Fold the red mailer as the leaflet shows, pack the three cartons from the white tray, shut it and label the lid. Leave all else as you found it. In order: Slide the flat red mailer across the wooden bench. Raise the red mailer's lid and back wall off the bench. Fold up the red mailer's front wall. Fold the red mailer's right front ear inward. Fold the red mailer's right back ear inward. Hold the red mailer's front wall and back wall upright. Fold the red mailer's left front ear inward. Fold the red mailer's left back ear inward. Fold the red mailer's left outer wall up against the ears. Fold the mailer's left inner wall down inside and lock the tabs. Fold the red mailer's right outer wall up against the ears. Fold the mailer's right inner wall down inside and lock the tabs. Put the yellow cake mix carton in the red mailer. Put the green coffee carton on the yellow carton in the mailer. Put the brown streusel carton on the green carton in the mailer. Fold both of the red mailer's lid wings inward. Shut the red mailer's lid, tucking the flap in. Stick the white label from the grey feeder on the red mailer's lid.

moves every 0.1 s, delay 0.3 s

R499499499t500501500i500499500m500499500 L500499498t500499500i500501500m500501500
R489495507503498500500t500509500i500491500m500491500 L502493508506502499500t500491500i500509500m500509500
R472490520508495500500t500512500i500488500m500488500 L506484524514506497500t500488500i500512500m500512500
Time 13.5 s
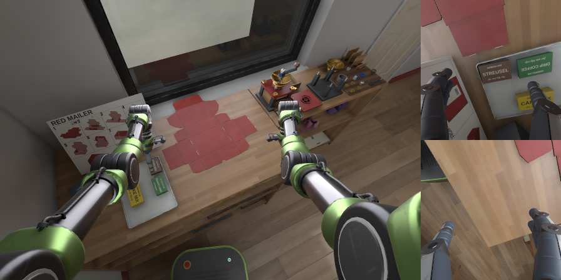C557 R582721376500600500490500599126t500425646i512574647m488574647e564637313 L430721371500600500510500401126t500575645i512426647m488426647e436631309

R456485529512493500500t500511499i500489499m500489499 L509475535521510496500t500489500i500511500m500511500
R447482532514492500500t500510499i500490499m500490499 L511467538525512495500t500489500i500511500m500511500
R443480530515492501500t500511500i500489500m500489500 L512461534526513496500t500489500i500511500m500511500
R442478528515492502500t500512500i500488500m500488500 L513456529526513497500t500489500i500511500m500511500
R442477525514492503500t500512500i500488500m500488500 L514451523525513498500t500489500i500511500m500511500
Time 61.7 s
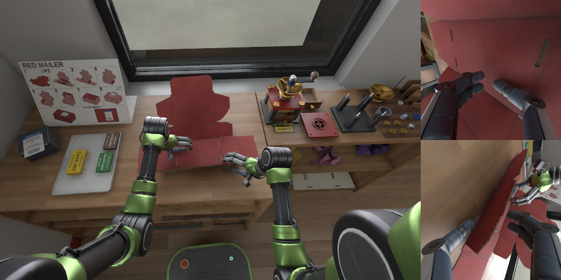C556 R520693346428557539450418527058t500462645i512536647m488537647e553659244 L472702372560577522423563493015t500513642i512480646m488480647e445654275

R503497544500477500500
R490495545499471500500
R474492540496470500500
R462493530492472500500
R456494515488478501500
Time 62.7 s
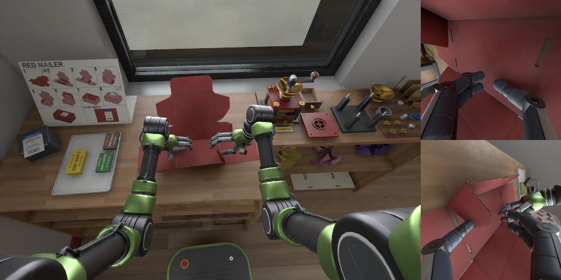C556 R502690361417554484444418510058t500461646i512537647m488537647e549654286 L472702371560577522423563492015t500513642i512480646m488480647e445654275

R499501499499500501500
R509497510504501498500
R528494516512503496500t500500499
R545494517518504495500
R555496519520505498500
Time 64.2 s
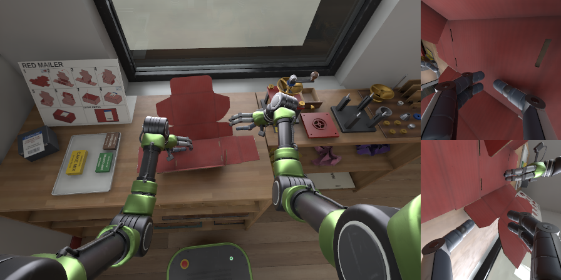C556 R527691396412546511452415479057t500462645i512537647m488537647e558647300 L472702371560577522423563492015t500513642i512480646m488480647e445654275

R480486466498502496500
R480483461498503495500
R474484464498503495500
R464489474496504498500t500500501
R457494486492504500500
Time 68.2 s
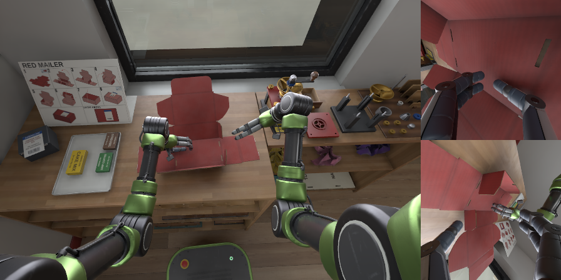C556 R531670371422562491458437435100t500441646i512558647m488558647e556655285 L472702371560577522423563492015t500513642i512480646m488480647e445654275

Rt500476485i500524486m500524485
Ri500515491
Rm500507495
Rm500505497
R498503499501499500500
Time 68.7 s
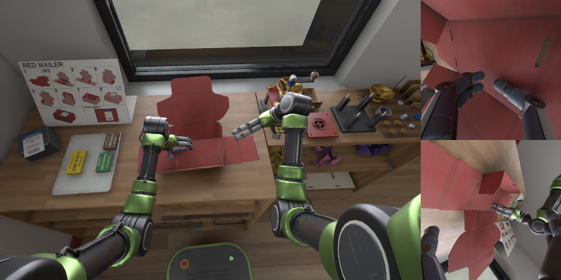C556 R531670371422562491458437435126t500400629i512598632m488597632e556655285 L472702371560577522423563492015t500513642i512480646m488480647e445654275

R494513491509492500500
R488525483519485500500
R484534478526481500500
R482536479528479500500
R481536484528479500500
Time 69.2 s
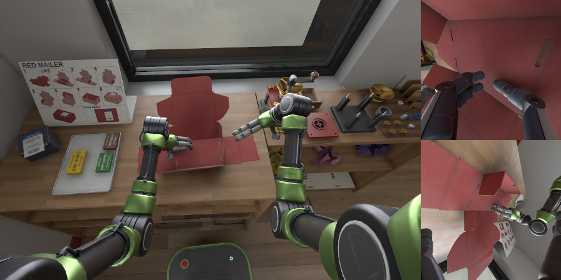C556 R529674368423563491463443426126t500398627i512603629m488603628e556656279 L472702371560577522423563492015t500513642i512480646m488480647e445654275

R480536489527481500500
R477539493519487501500
R474540496
R475536500
R479528504500500500500
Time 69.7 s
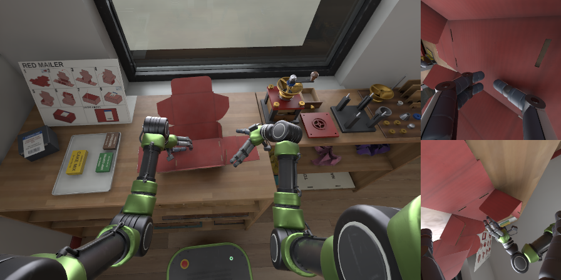C556 R521688362425566493488476404126t500398627i512603629m488603629e553659263 L472702372560577522423563492015t500513642i512480646m488480647e445654275

R485517513498499500500
R489508522497498500500
R493502527496497500500
R493501526495495500500t500505504i500495503
R489502517497490500500t500513509i500486508
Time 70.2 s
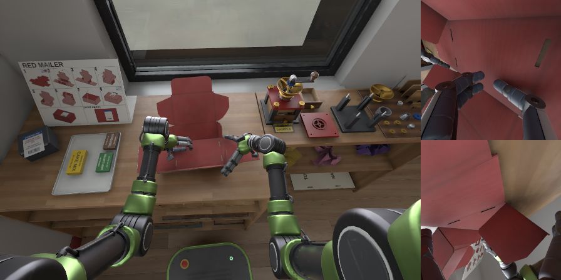C556 R512701363425565492492479403126t500398627i512602629m488603628e553659266 L472702372560577522423563493015t500513642i512480646m488480647e445654275

R486502508499485500500t500513509i500488507
R488501502501488500500t500511508i500489507
R492499499502493500500t500497498i500489508
R494497497504497500500t500498498i500493504
R496496497t500507504m500492507
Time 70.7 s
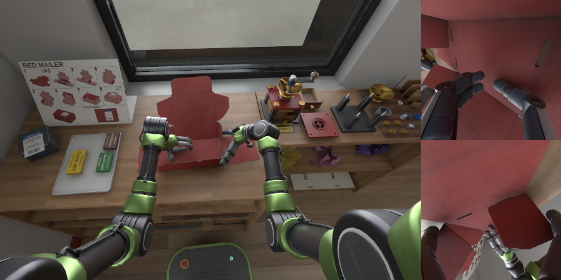C556 R508700371427564478505473404126t500405633i512590637m488606626e552656280 L472702371560577522423563492015t500513642i512480646m488480647e445654275

R497495499504500501500t500520511i500489504m500487510
R497494500504500501500t500529514i500484506m500483512
R497494499504500501500i500485506m500487509
R498494499t500523508i500482507m500486507
R498496499502499500500t500520507i500482507m500488506
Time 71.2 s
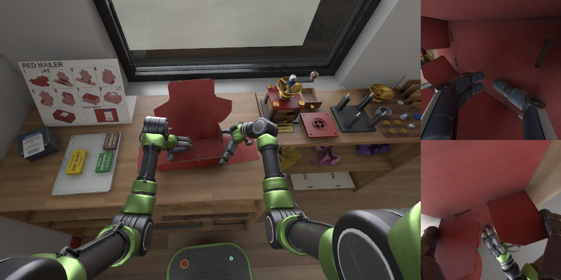C556 R508698370427565480506476403126t500411636i512582641m488598632e552657278 L472702371560577522422563492015t500513642i512480646m488480647e445654275

R497498500t500521507i500481507
R497499500t500534511i500468510m500479509
Rm500480509
hold
Rt500534511i500466510m500485508
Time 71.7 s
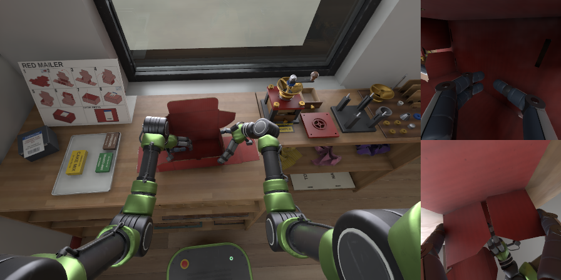C556 R508698370427565481506478403126t500418640i512579643m488589637e552657277 L472702371560577522423563492015t500513642i512480646m488480647e445654275

hold
R497500499
R498502500i500465509m500486507
R500504500 L502516494
R500505500 L502504494
Ri500464509m500487507 L502491494t500545504i500495500m500496500
L501483494t500551500i500487500m500487500
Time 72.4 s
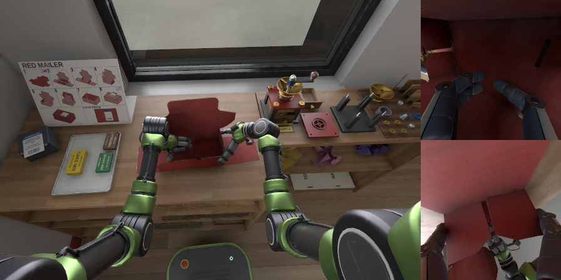C556 R509698371426565481506479402126t500418641i512579643m488588637e552657278 L472702371560577522423563492016t500513642i512480646m488480647e445654275

L496478494499499499500t500554495i500480500m500480500
R500504499501499500500i500462510m500486507 L482469489504492496500t500543494i500483500
L465463482507485493500
L448469474505481489500t500511497
Ri500460510m500487507 L437481468500482487500t500480504
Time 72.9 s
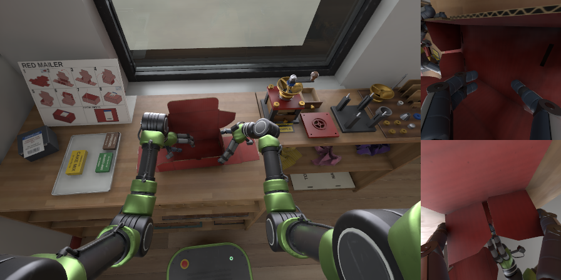C556 R509698370427565482505479402126t500419642i512580643m488590636e552657277 L471693369561576523424564491080t500561644i512463647m488463647e445655273

L436493463495484485500t500472505m500499500
L443499459494484485500t500475503
Ri500459510m500488507 L465503448497484486500
L489507443501484488500t500494500
L518512460502489492500
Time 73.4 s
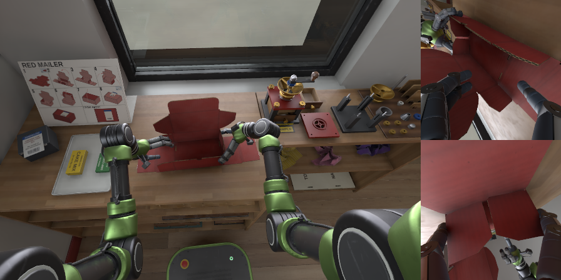C556 R509698370427566482505479402126t500420642i512580643m488590636e553657277 L445685354566563542445578470069t500546645i512459646m488460647e440659257

Ri500458510m500488506 L535515487502495496500
L531513517501504499500
L517510535500510500500
Ri500456510m500490506 L512505543500515500500
L518502542500517500500
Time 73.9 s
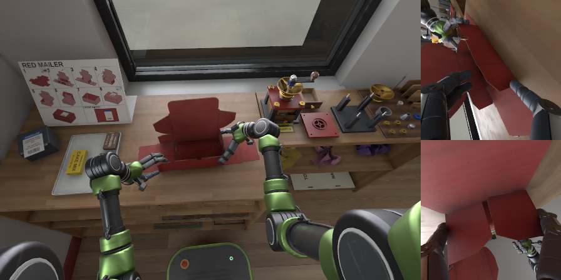C556 R509698371427566482506479402126t500420642i512580643m488589636e552657277 L452690346567556549455583467066t500542645i512459646m488459647e444660240

L530500534501519500500
L539499523502519500500
Rt500532509m500490506 L542499508502520499500
L542500496502520498500
Ri500467509m500472512 L538501488500520497500t500495501
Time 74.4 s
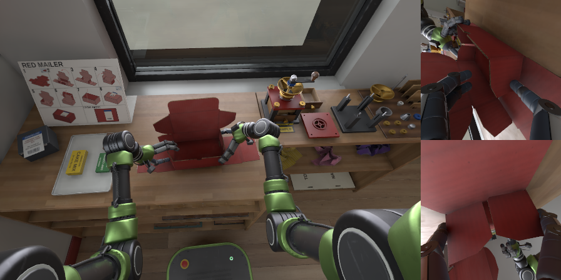C556 R510698370427566482505479402126t500419642i512580643m488590636e553657277 L462691359577556532448583479067t500544645i512459646m488459647e440658261

R493504496 L536504485497519496500t500497502i500494500m500493500
L530505487497514495500t500502503i500485500m500485500
L522506492499507493500t500502504i500484500m500484500
L505501499506497491500
L486494505513489490500t500488506
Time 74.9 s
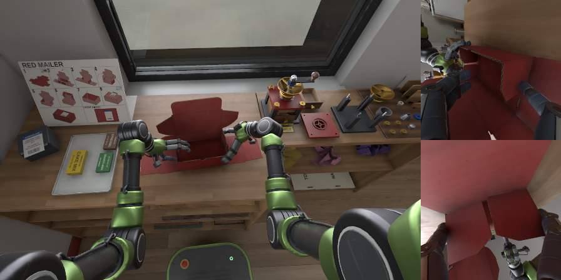C556 R512698371427565480508479403126t500420642i512581642m488588636e553656278 L471689357580560510441580493092t500563642i512453647m488453647e442656267

L462493504513487489500t500483506
L444493501509487488500t500481505
L434492506502482486500t500484503
L435490516496477486500t500498499
L448491529495482488500t500505498
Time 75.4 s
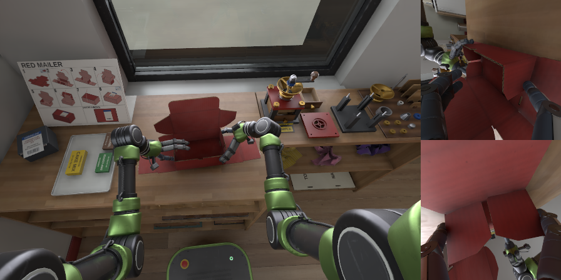C556 R509697370427565481507479402126t500419641i512580643m488587637e552657277 L462687358582551526448585497098t500558648i512442647m488443647e440658260

L462493537496492491500
L474497543498503494500
L482498545500511496500t500502499
L490501545501514497500
L496503542501515498500
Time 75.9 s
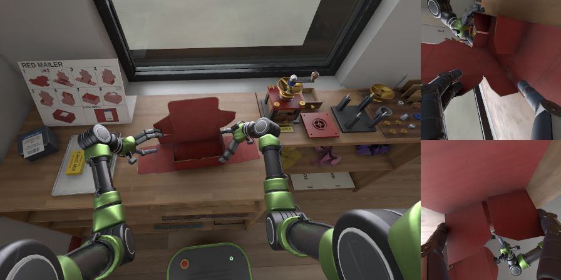C556 R509698370427565481507479402126t500419641i512580643m488587637e553657277 L441684370584539539465592484098t500558646i512442647m488442647e432654271

L500505535500514498500
L502505527501512498500t500496500i500504500m500503500
L503504515505508499500t500490500i500505500m500510500
L504504503510505499500t500495500i500505500m500505500
L507507491519503499500t500495500i500505500m500505500
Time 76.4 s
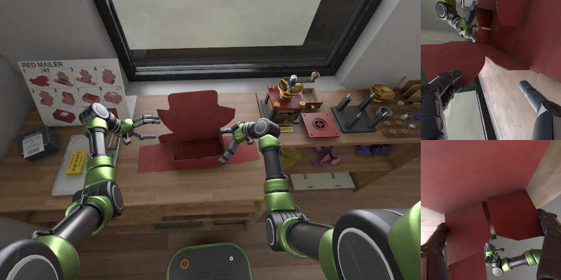C556 R509698370427566482505479402126t500419641i512580643m488587637e553657276 L439685387592534520467594493098t500558646i512443646m488443647e423640296

L511511482528502498500t500497500i500505500m500505500
L515513473534502497500t500493500i500505500m500506500
L517511467533502496500t500482499i500513500m500513500
L517506462520498495500t500501500i500501500m500501500
L518501460505493493500t500505500
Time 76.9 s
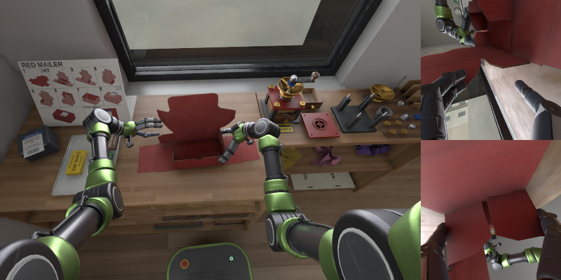C557 R509698370427566482505479402126t500419641i512579643m488587637e553657276 L442688383594525523470592524081t500549646i512451646m488451646e426647286

L525498462496491496500t500509500
L534498467493492500500t500505500
L543499477494495503500
Rt500534509i500469509 L547499489497497503500
L544501502501500502500
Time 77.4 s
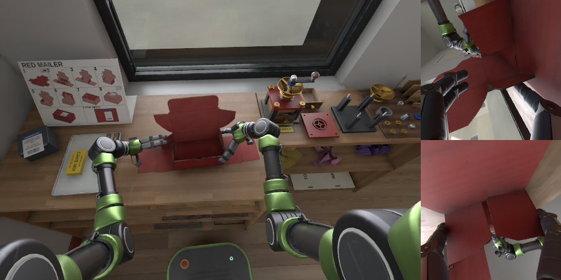C556 R509698370427566482506479402126t500419641i512579643m488587637e553657277 L452689368593517534471590533079t500549645i512452646m488453646e436657263

L540503510505502500500
L531504512506503498500t500497500
L516501509505502498500t500503500i500495500m500494500
L501495497500498501500t500509500i500490500m500490500
L488490488495495504500t500511500m500491500
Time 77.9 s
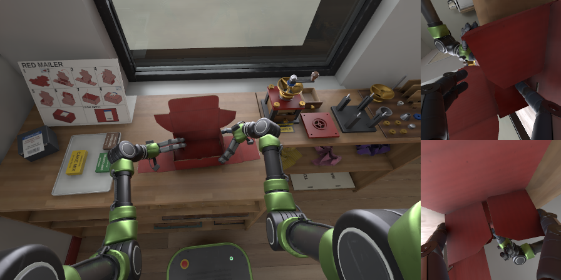C556 R509698370427565481506479402126t500419641i512580643m488587637e552657277 L469690368592519535468588535082t500552645i512452646m488452646e440658258

L468490486492495506500t500509500
L449491491491498507500
L437487496488502506500t500501500
L432480498485505504500t500497500
L431478498482506502500
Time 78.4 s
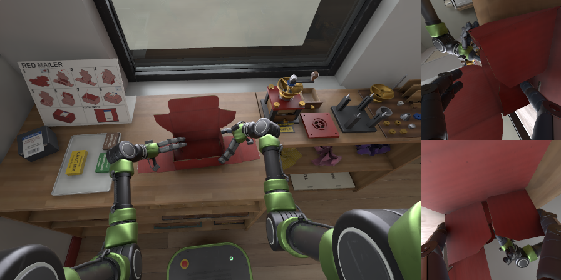C556 R509698371427565481506479402126t500419641i512580643m488587637e552657277 L461687365589527537462588528103t500563645i512443647m488443647e439659256

L432480498480507502500t500497500
L439486497478508502500
L448491497478508502500
L459499496484506502500
L469508495490503501500
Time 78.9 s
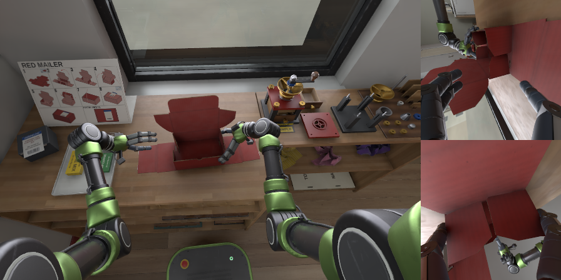C556 R509698370427565481506479402126t500419641i512580643m488587637e553657277 L433680364590538521459591507100t500560645i512442646m488443647e427653274

L478522494
L485531493498501501500
L492526494
L497514497
hold
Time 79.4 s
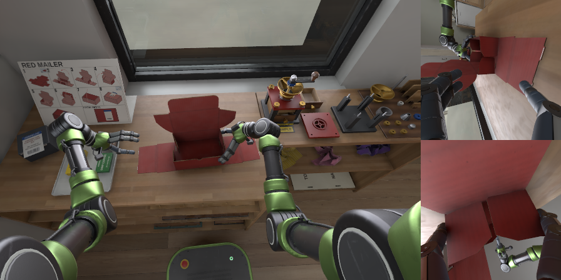C556 R509698370427566481506479402126t500419641i512580643m488587637e553657277 L419686362590542510458591495100t500559645i512442646m488443647e420648282

hold
hold
R500503498 L501504498500499500500
R501502498 L502508497
L504510497
L505508498500499500500
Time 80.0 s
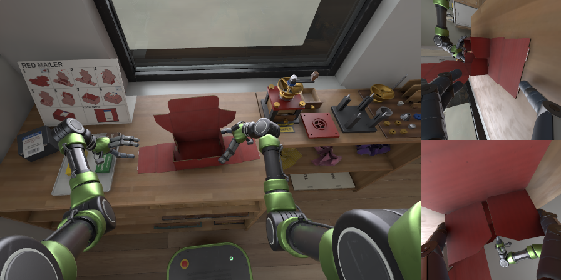C556 R509698370427566481506479402126t500419641i512580643m488587637e553657277 L418689361590543510458590495100t500559645i512442646m488443647e420648282

L508505499
L510503499500499500500
L513502500t500505499
L515502500t500506499
L514501501t500507499
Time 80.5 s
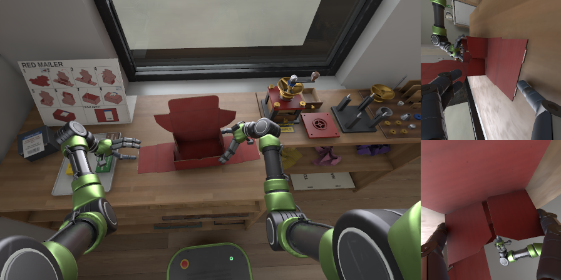C556 R510698370427566481506479402126t500419641i512580643m488587637e553657277 L420692361590543511458590495096t500555646i512442646m488443647e421649280

L512501500t500508499
L510499500
L509496500t500506500
L508492500
L508489500
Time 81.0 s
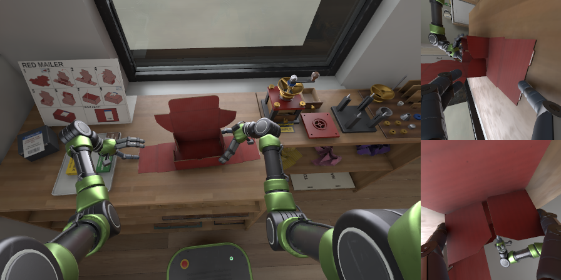C556 R510698371427566481506479402126t500419641i512580643m488587637e553657277 L424692361589545512456590494099t500559645i512442646m488443647e423650280

Rt500533510i500468510 L508485500
L509482500t500496501
L512481500t500492502
L515482501t500489502
R499502498 L518483501t500487503
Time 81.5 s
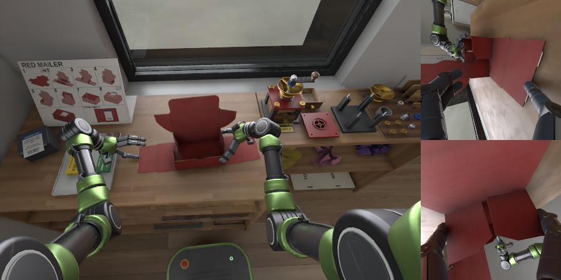C556 R510697370427566481506479402126t500419641i512580643m488587637e553657277 L426687361589544512456590494109t500569644i512442646m488443647e424650279

L518484501t500485503
L513486500t500483503
L505489498t500482504
L495494497t500485503
L484500496t500491502
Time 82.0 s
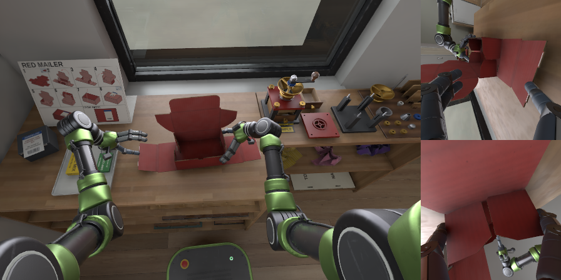C556 R511697370427566481506479402126t500418641i512580643m488587637e553657277 L429679362588546512454589494105t500564644i512442646m488443647e425650279

L475511496t500503500
L473524496500500498500t500508499
L480530497
L488529498t500505499
L496524498
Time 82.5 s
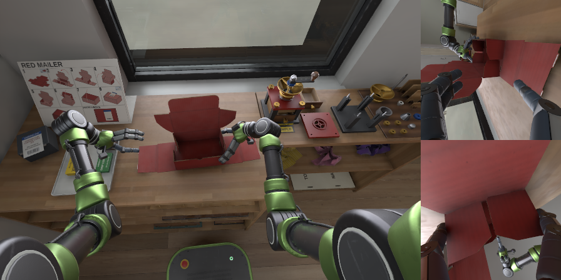C556 R510697370427565481506479402126t500418641i512579643m488586638e553657277 L424680361590543512458590494093t500552647i512442646m488443647e422649280

L500519499
L502512499
hold
hold
hold
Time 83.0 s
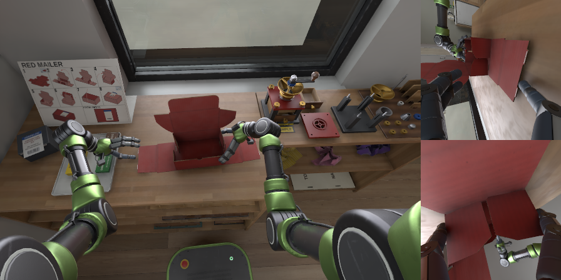C557 R510697370427566481506479402126t500418641i512579643m488586638e553657277 L420691360590542511459591494099t500559646i512442646m488443647e421649280

L505501500t500503499
L509502501
L512502501t500504499
L512501501t500505499
L511500500t500506499
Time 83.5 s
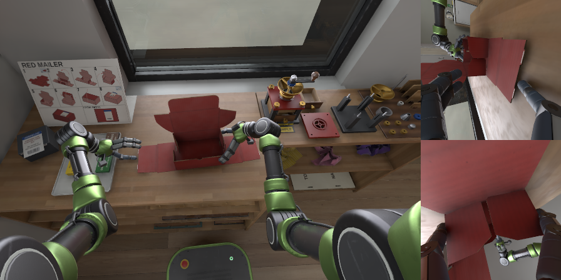C556 R510697370427566481506479402126t500418641i512579643m488586638e553657277 L421692361590542511458591494097t500556646i512442646m488443647e421649280

L510498500
L510495500t500505500
L511491500
L512488500
L513486500501500497500t500497501
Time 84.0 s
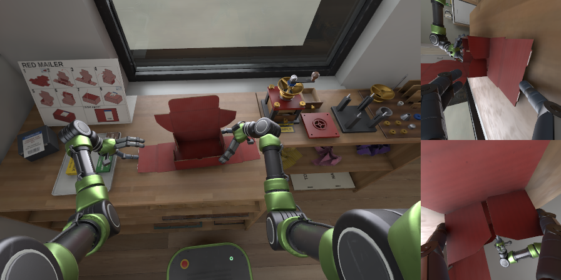C556 R510697370427566481506479402126t500418641i512579643m488586638e553657277 L424691361589544512457590494102t500561645i512442646m488443647e423649280

L515484501t500493502
L516485501501501496500t500490503
L515490500500501496500t500487503
L512495500t500485503
Lt500484504
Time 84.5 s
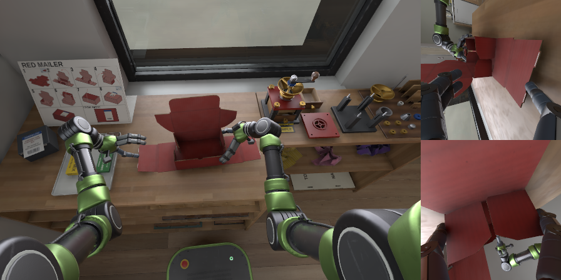C556 R511697370427566481506479402126t500418641i512579643m488586638e553657277 L427685362589544512456590495110t500569643i512442646m488443647e424650279

Rt500535510i500469509m500477510 L509501499t500484504
Lt500485503
Lt500486503
L510503499
Lt500496501
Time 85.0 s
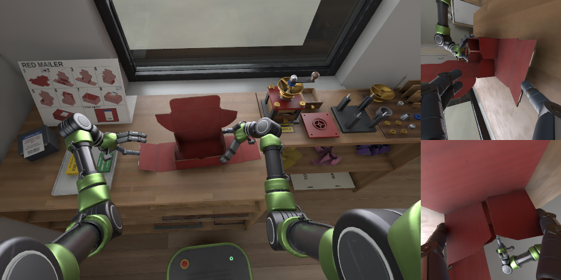C556 R511697371427566481506479402126t500418641i512579643m488586638e553657277 L428683362589544512456590495096t500556646i512442646m488443647e424650280

Lt500500501
Lt500502500
L502497500t500503499
L505494501500500501500t500504499
L509490501t500504499
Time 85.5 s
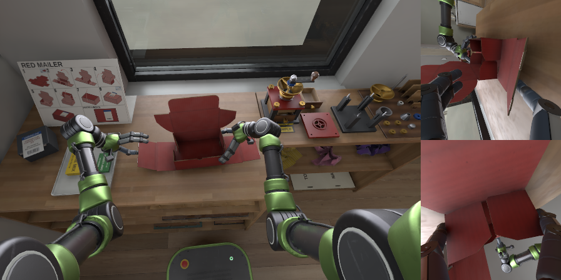C557 R510697370427566481506479402126t500418641i512579643m488586638e553657277 L429684362591541511459591495092t500552647i512442646m488443647e425650279

L512489501t500504499
L513489501t500503499
L512489501
L505488500
L496487499
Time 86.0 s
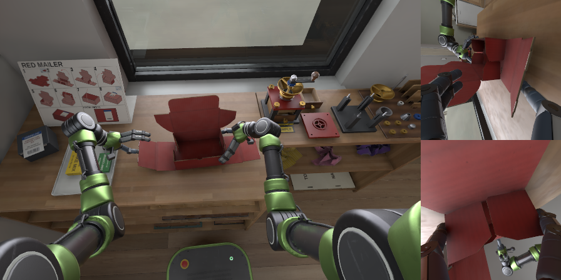C557 R510697370427566481506479402126t500418641i512579643m488586638e553657277 L433681362590542511458591495099t500559645i512442646m488443647e426651279

L486489498
L478495497
L472507496
L470520495t500498501
L473528495
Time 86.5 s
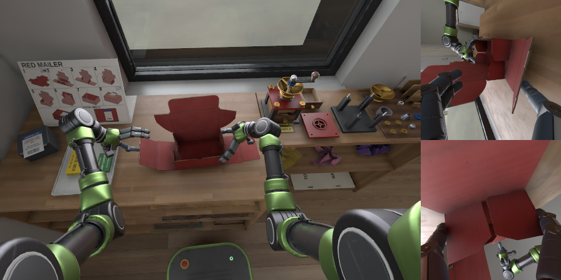C557 R510697370427565481506479402126t500418641i512579643m488586638e553657277 L430676362590542511459591495101t500560645i512442646m488443647e425650280

L483529496
L492527498
L499524499t500501499
L502519500
hold
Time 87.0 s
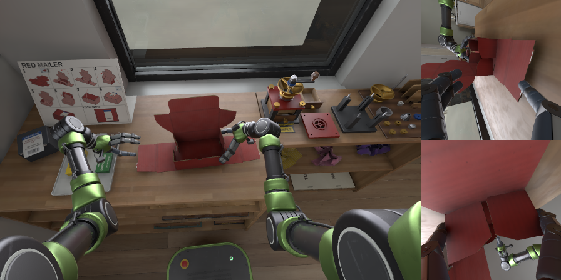C557 R510697370427566481506479402126t500418641i512579643m488586638e553657277 L421687361590541511459591495099t500558646i512442646m488443647e421649281

Rt500536510i500470509m500478510
Lt500501500
hold
L500500499
L507500500
L518501501t500502500
L531500502500500498500
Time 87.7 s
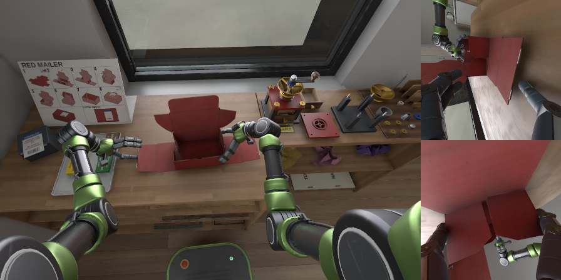C556 R510697370427566481506479402126t500418641i512579643m488587638e553657277 L421692361590542511458591495098t500558645i512442646m488443647e421649281

L540498504501500494500t500503500
L546497505501500492500
L550496506501500493500t500503500
L547489505501500493500
L538476504501500490500
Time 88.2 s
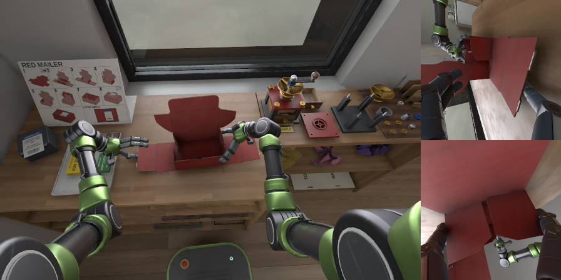C556 R510697370427566481506479402126t500418641i512579643m488587638e553657277 L431691362591539511462592495099t500559646i512442646m488443647e426651279

L530468503502500484500t500501500i500499500m500499500
L526468502503500477500
L520477501505500470500t500496501i500503500m500502500
L511490498506500466500t500492502i500506501m500506501
L502499497506499470500
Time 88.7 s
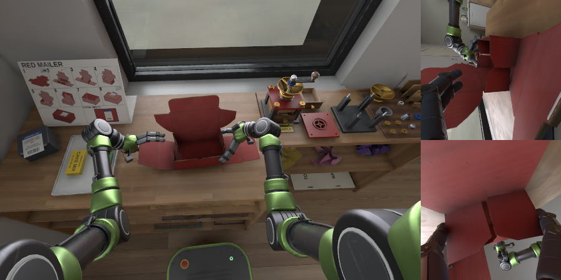C557 R510697370427565481506479402126t500418641i512579643m488587638e553657277 L450682364597520512480598497104t500563645i512442647m488442647e430652277

L499501498504499481500t500497500i500498500m500498500
L499500499t500499499
hold
hold
Lt500498500
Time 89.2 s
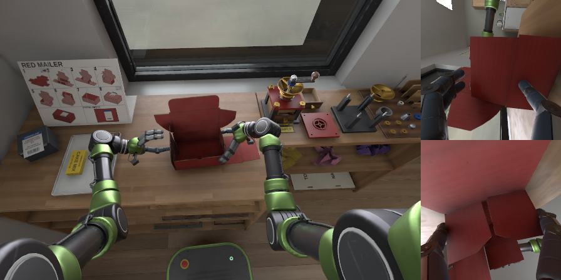C557 R510697370427566481506479402126t500419641i512580643m488587638e553657277 L452679364598483512516599504098t500560646i512444647m488444647e428651279

L501501499500500501500t500496501i500502500m500501500
L502502498500500503500t500489502i500507501m500507501
L504504498501500504500t500481501i500513501m500513501
L504504498501500505500t500472499i500520500m500520500
L505504498501500506500t500477497i500518499m500518499
L505504497500499508500t500509499i500495499m500496499
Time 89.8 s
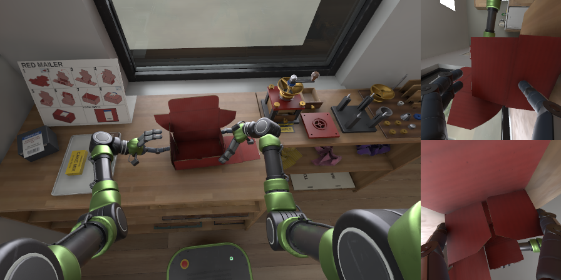C557 R510697370427566481506479402126t500419641i512580643m488587638e553657277 L452679364598486513514599504091t500554646i512447647m488446647e428651278

L506504497500498510500t500517500i500492499m500492499
L506503497499497513500t500519501
Rt500537510i500471509 L507502497499497514500t500507500i500500499m500501500
L508502496499496515500i500502500m500502500
L509502496499496517500t500497500i500504500m500505500
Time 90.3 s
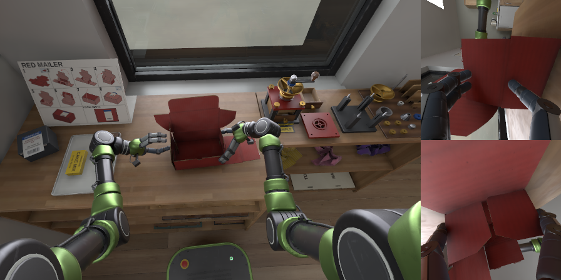C556 R510697370427566481506479402126t500419641i512580643m488587638e553657277 L454682363599497514502600505075t500546645i512455647m488455647e430653274

L510503495498496519500t500495500
L512503495498496524500t500495500i500505500m500504500
L514503494498496529500t500495500m500503500
L515504493498496534500t500495500i500505500m500504500
L515506492498497537500t500495500i500505501
